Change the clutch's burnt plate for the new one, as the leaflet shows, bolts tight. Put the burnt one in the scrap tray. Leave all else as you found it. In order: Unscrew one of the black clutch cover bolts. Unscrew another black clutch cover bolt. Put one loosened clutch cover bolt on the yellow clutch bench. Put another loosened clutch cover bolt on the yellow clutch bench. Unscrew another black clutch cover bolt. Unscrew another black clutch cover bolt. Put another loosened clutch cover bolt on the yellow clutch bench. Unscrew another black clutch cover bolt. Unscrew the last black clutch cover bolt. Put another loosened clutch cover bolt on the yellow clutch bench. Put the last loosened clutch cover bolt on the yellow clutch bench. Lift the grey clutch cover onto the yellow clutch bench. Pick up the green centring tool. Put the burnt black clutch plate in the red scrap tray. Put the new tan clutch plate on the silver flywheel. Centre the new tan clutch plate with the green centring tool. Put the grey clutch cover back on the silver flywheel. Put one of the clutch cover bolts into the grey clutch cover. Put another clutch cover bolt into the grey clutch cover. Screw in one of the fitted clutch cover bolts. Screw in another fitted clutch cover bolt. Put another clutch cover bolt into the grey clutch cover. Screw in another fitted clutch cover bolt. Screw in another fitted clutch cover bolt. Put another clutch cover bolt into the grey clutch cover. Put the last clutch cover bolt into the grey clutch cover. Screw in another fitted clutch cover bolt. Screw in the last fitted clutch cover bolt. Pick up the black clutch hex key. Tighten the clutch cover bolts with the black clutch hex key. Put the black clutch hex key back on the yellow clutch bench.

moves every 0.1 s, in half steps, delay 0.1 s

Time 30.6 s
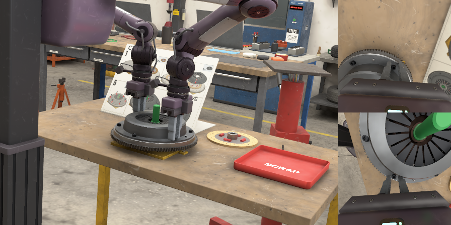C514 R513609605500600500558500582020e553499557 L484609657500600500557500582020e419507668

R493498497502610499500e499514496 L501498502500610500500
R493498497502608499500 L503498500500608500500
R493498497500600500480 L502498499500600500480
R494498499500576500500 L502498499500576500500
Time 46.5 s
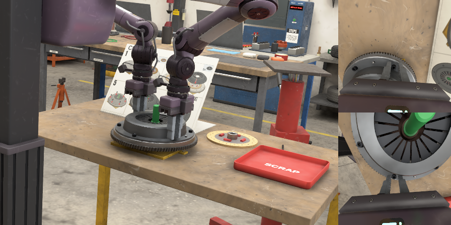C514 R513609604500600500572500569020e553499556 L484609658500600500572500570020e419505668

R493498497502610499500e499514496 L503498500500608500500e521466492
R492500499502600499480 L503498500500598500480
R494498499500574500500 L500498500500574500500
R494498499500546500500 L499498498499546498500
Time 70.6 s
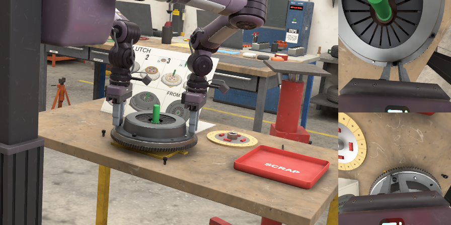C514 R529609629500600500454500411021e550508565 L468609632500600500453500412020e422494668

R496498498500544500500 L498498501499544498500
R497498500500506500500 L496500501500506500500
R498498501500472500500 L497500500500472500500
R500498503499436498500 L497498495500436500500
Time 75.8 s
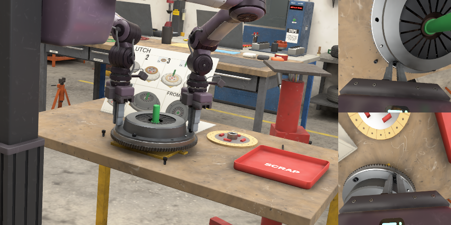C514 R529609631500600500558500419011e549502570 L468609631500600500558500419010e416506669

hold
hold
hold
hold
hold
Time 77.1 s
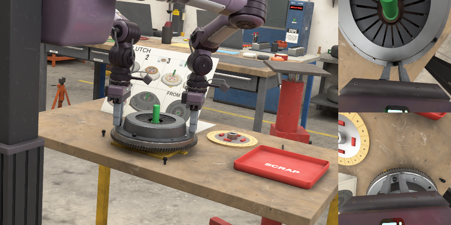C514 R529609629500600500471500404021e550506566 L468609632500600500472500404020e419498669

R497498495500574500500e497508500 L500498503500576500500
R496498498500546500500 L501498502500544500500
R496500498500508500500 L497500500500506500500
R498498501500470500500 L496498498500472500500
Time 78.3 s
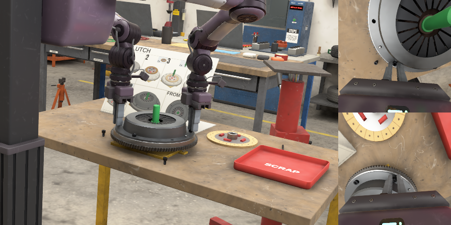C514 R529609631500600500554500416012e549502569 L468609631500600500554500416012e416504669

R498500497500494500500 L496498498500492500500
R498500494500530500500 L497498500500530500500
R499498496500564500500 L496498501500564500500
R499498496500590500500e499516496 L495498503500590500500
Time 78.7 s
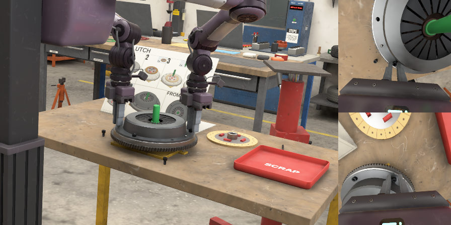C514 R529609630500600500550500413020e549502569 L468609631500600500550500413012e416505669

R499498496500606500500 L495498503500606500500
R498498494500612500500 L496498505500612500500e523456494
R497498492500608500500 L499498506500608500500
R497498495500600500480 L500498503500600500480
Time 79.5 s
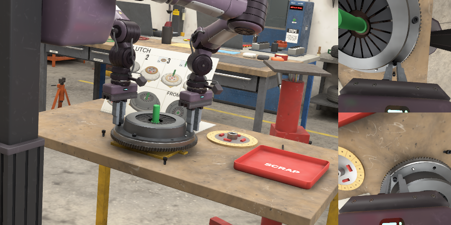C514 R529609628500600500433500426013e550510564 L469609632500600500433500426010e422492667

R500498503502436499500 L495500496500436500500
R500498503502410499500 L494500495500410500500
R498498504500394500500 L495500493500394500500
R496498505499388498500e495478523 L497500492500388500500
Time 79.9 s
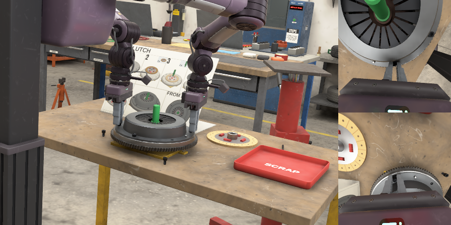C514 R529609629500600500479500402012e550507565 L468609632500600500479500402010e419497669

R495498503502392499500 L498500494500390500500
R495498503500402500510 L498500494500400500510
R496498501500424500509 L499500496500424500500
R496498498500454500500 L498500497500454500500e497510500
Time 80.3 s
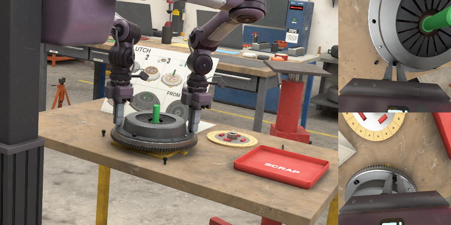C514 R529609631500600500554500416012e549503569 L468609631500600500554500416010e416505670

R498498497500494500500 L496500498500494500500
R499498498502530499500 L496500501500530500500
R499498496500564500500e500506497 L498498501500564500500
R499498496500590500500 L498498504500590500500
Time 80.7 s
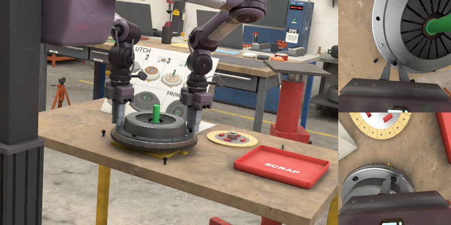C514 R529609630500600500542500409021e549503568 L468609631500600500543500410020e416504669

R499496496500606500500 L498498504500606500500
R497498492500612500500 L496498505500612500500e517462496
R497500492500608500500 L498498504500608500500
R497500495500598500480 L500498503500600500480
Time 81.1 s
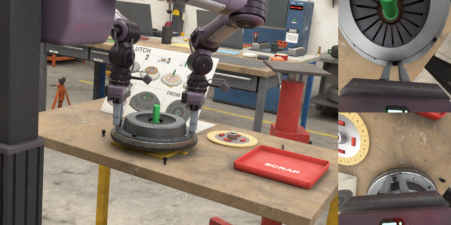C514 R529608629500600500471500404021e550506566 L468608632500600500472500404020e419498669

R497498495500574500500 L498500504500574500500
R496498498500546500500 L498498504499544498500
R497498500500508500500 L497498500499508498500
R498498501499472498500 L496498498500472500500
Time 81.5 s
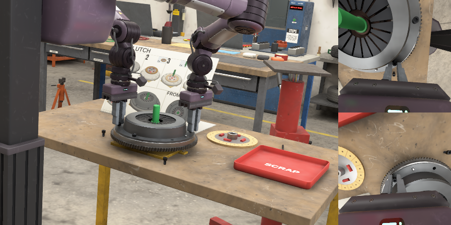C514 R529609628500600500431500428011e550509564 L469609632500600500431500427012e422493668

R500498503499436498500 L495498496500436500500e491518504
R498498504500408500500 L497498495500408500500
R498498504500394500500e500476517 L495498493500394500500
R496498505500390500500 L497498492500390500500
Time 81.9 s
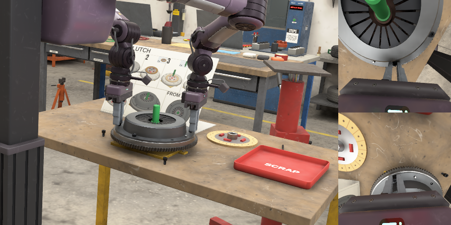C514 R529608629500600500479500402011e549507566 L468609632500600500479500402012e420497669

R495498503500392500500 L498498494500392500500e485532503
R494498502500400500510 L498498494500400500510
R496498501500424500500 L499498496500424500508
R494498499500452500500 L498498497499452498500
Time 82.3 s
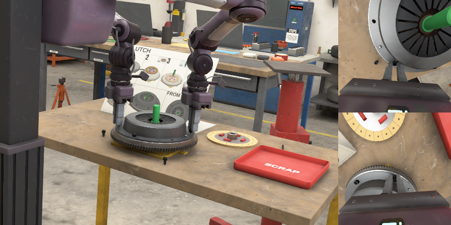C514 R529608631500600500558500419011e549502570 L468609631500600500559500419012e416506669

R496498498500476500500 L498498497500478500500
L498498497500494500500
hold
L498500501500500500500
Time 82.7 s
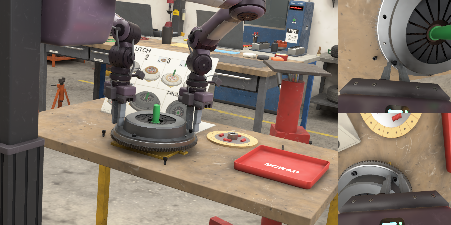C514 R529608630500600500567500426021e549501570 L468608630500600500567500425020e415507669

hold
hold
hold
R498498497502518499500 L496498498500516500500
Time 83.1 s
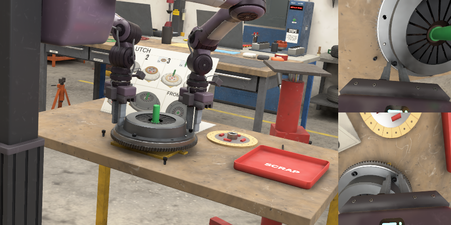C514 R529608631500600500567500425021e549501570 L469609631500600500567500425020e415507669

R498498497502538499500 L496498501500538500500
R499498496500564500500 L497498502500566500500
R501500494500590500500 L497500502500590500500e514468500
R498498494500606500500e499518496 L496500505500604500500
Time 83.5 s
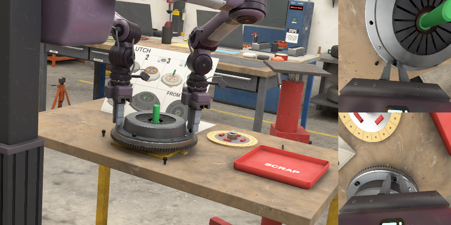C514 R529608630500600501524501403021e550504567 L468609631500600500525500403020e417502669

R498498494500612500500 L498498504499612498500
R498498494500608500500 L498498504499610498500
R495500493500598500480 L498498504500598500480
R495498496500574500500 L500498503502574499500
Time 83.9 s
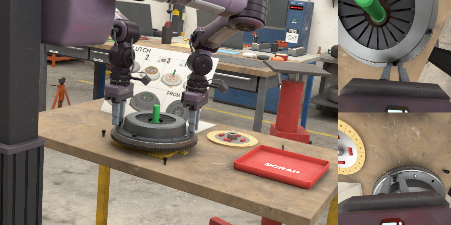C514 R529609629500600500454500411021e550507565 L468609632500600500454500411020e420496668

R496498498500546500500 L498498501500546500500
R497498500500508500500 L497498500500506500500
R498498501500472500500e498490511 L496498498500470500500
R500498503500436500500 L495498496500436500500
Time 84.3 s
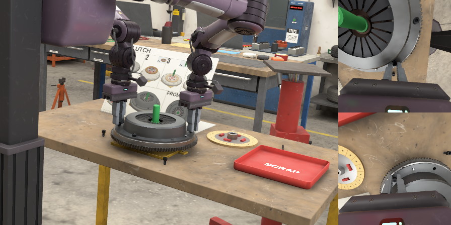C514 R529608629500600500438500421012e550509565 L469609632500600500439500421012e421494668

R500498503500408500500 L495498496500410500500
R498498504500394500500 L495498493500394500500e485530506
R498498504499388498500e497478520 L495498493500390500500
R495498503499392498500 L498498494500392500500
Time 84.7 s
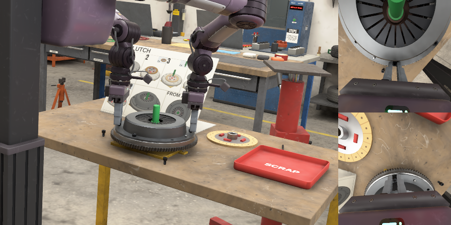C514 R529608630500600500500500400012e550506566 L468608631500600500501500400012e419499669

R495498503499402498510 L498498494500400500510
R496498501500424500508 L498498494500424500508
R497498500500454500500 L498498497500456500500
R498498497500494500500 L496498498500494500500
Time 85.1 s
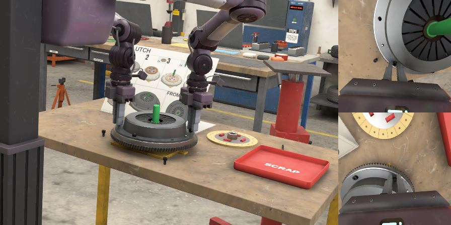C514 R529608631500600500564500423015e549502569 L469608631500600500564500423020e415506669

R498498497500528500500e498502504 L497500500500528500500
R499498496500564500500 L498500501499564498500
R499498496500592500500 L498500504499592498500
R498498494500606500500 L496498505500606500500
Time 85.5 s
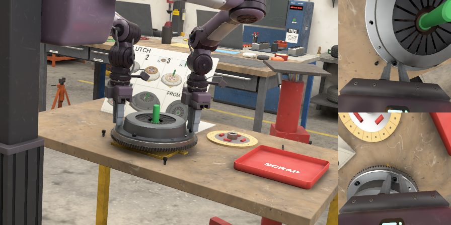C514 R529608630500600500524500403020e549504568 L468609631500600499524499403020e417502669

R498498494500610500500e500518493 L498498504502610499500e521460495
R498498494500608500500 L498498504500608500500
R497498495500600500480 L498498504500600500480
R495500493500576500500 L498498504500576500500
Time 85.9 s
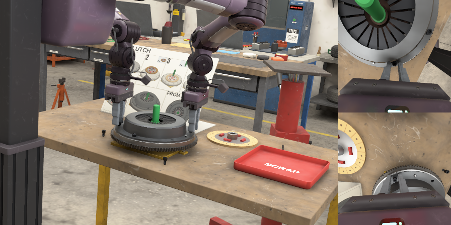C514 R529608629500600500446500416020e550508565 L468608632500600500446500416020e421494668

R496498498500544500500 L498500501500546500500
R497498500499506498500 L498498501500506500500
R498498501499472498500 L496498498500470500500
R500498503500436500500 L495500496499436498500
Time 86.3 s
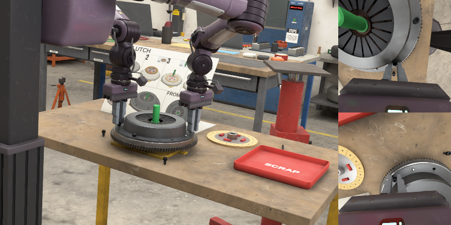C514 R529608629500600500438500421012e550509565 L469608632500600500439500421011e421493668

R498498504500410500500e499480516 L495500493499410498500
R498498504502394499500 L495500493500394500500
R496498505500388500500 L497500492500388500500
R495498503500392500500 L498500494500390500500e487532502
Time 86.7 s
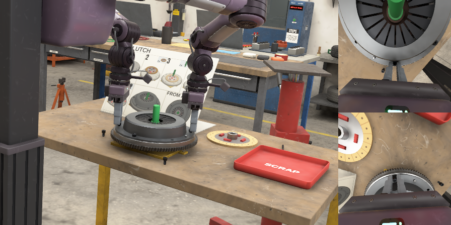C514 R529608630500600500511500401012e550505567 L468608631500600500511500401010e417501669

R495498503500400500510 L498500494500400500510
R496498501500424500509 L499500496500426500500
R494498499500454500500 L498500497498454501500
R498498497500494500500 L496500498500492500500
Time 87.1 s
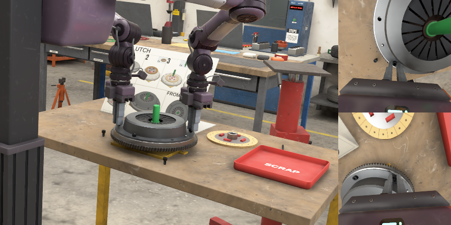C514 R529608631500600500564500423012e549502570 L469608631500600500564500423011e415506670

R497498495500530500500e498504504 L497500500500530500500
R499498496502564499500 L497498502500564500500
R499498496502590499500 L498498504500590500500
R501498494500606500500 L498498504500606500500
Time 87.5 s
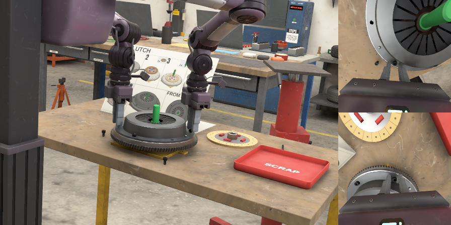C514 R529608630500600501525500403021e550504567 L468608631500600500525500403020e417502669

R498498494500612500500e498518494 L498498504500612500500e520460498
R497498492500608500500 L498498504499608498500
R497498495500598500480 L498498504499600498480
R495500496500576500500 L498500504500576500500
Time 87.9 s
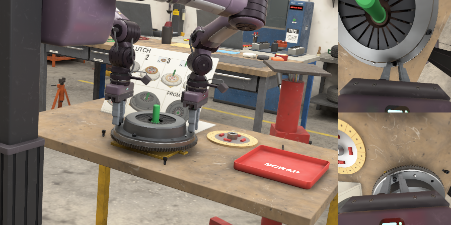C514 R529608629500600500454500411021e550507565 L468608632500600500454500411020e420496668

R496498498500546500500 L498500501500546500500
R499498498500506500500 L499498498500506500500
R498498501500472500500 L496498498500470500500
R500498503500436500500e499484513 L495498496500436500500
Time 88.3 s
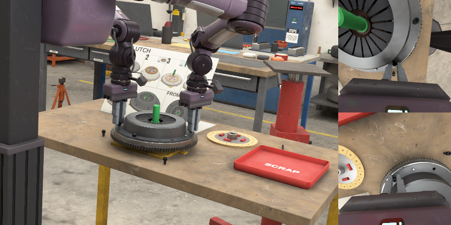C514 R529608629500600500435500424011e550510564 L469608632500600500435500424012e422493668

R500498503500410500500 L495498496500410500500
R498498504500394500500 L495498493500394500500e485530506
R498498504500388500500 L495500493500388500500
R495498503502392499500 L498500494500392500500
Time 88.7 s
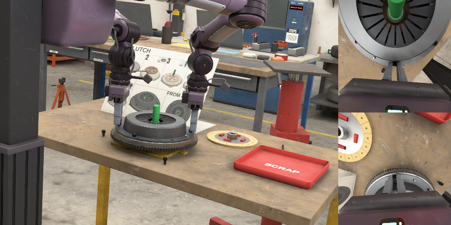C514 R529608630500600500511500401011e550505567 L468608631500600500512500401012e417501669

R495498503500402497500e495478518 L498498494500402500500
R496494501499424498500 L498494494500426500500
R496490501500452500500 L498492497500452500500
R496492498500476500500 L498490497500476500500
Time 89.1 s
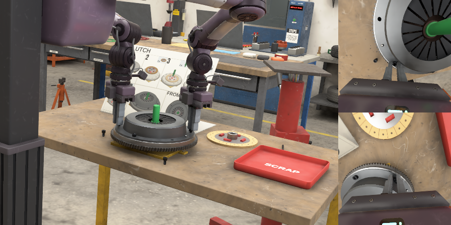C514 R529608631500600500562500421011e549502569 L469608631500600500561500421012e415505670

hold
hold
hold
hold
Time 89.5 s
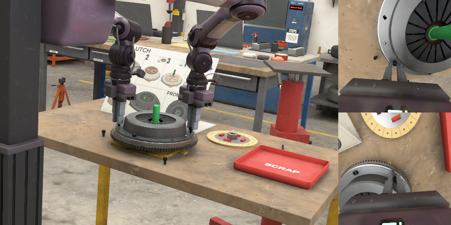C514 R529607631500600500567500425011e549501569 L468607630500600500566500425012e415506670

hold
R497484500 L497492500
R499464498500502500500 L497482500
R497440492500508500500 L497470500
R493428483500518500500 L496462498
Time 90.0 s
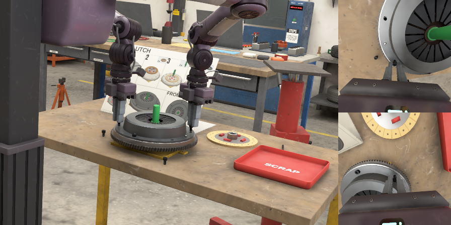C514 R529604631500600500566500425011e550499568 L469605631500600500566500425012e415505670

R488442462500536500500 L492452499500504500500
R483468438500554500500e515488452 L484446499500512500500
R482488429500562500500 L470456502500524500500
R482496429500566500500 L455472502500532500500
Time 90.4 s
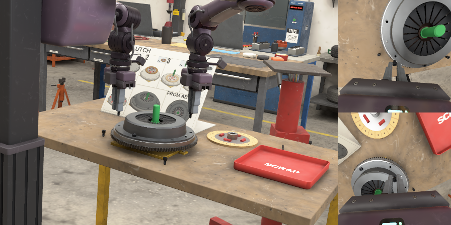C514 R527592622500600501544501410011e553495559 L467595631500600500563500422012e412499672

R483500434498566501500 L449490504500536500500
R482500437498566501500 L449504504500538500500
R482500437500568500500 L456522504500538500500
R484500436500568500500 L470536502500538500500e487506502
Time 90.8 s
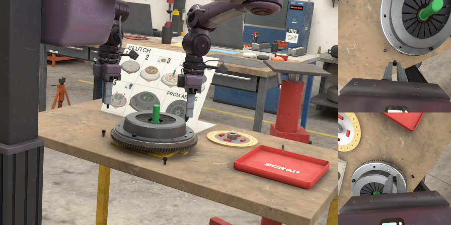C514 R523592606500600501488501401011e555497543 L456593632501600500536500407012e403496675

R485504434498568501500 L483546500500538500500
R485512437500568500500 L493550500500538500500
R487532453500566500500 L497556500500536500500
R491554470500564500500 L497558500500530500500
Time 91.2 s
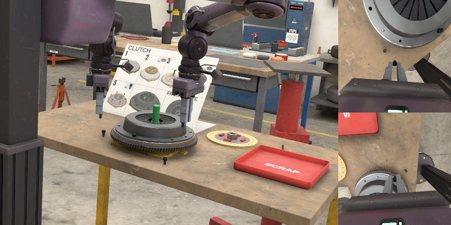C514 R520593593500600501445501417011e555498534 L453602632500600500511500401012e403499675

R495570486498562501500 L497556500500516500500
R496576498500556500500e499528523 L498550501
R497576500500534500500e500526524 L497538500
R499568498502512499500e498524521 L497524500
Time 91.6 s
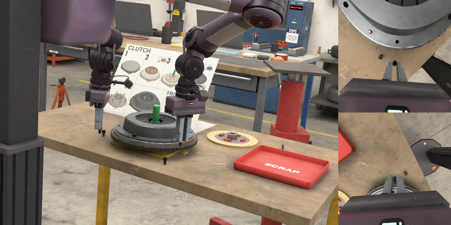C514 R519610590500600500411500454011e554505536 L453616632500600500497500400012e406507673

R496548498e498520514 L496516498
R497526500 L497512500
R497510500
hold
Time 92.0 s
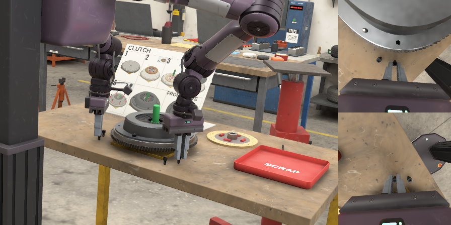C514 R519619590501600500410501456011e553508538 L453619632500600500497500400012e406508672

hold
R499502498498500501510 L499502498500502500510
L499502498500502500508
hold
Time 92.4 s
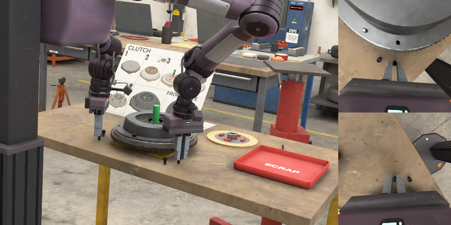C514 R519619590500600500410500456011e553508538 L453619632500600500497500400012e406508672

hold
hold
hold
R497486500 L496494498
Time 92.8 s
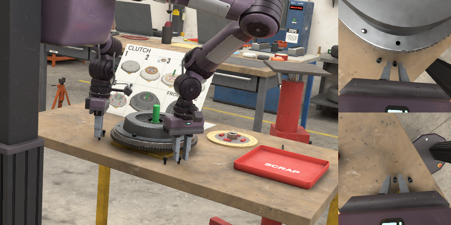C514 R519620590500600500410500456021e553508538 L453620632500600500496500400020e407508672

R497470500 L497486500
R497448500502494499500 L497474500
R497424500500482500500 L497462500
R499412508500470500500 L497448500500496500500
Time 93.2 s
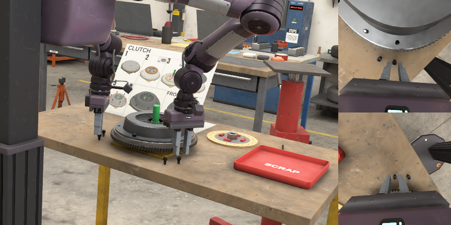C514 R519611590500600500412500453021e554504534 L453616632500600500496500400020e406505673

R502414523500460500500 L497438500500488500500e491462509
R506436543499454498500 L500434497500484500500
R510466566499450498500e505482563 L505434494500482500500
R513488581498446501500 L517446486500480500500
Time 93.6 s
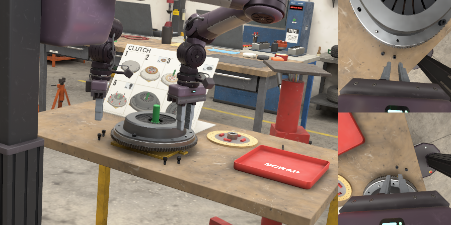C514 R520596597500600501431501428021e555499540 L453602631500600500506500400020e404498675

R513496584500446500500 L532464473500478500500
R512498580500446500500 L540478460500476500500
R514498578502446499500 L544490454500476500500
R511498578502446499500 L545498453500476500500
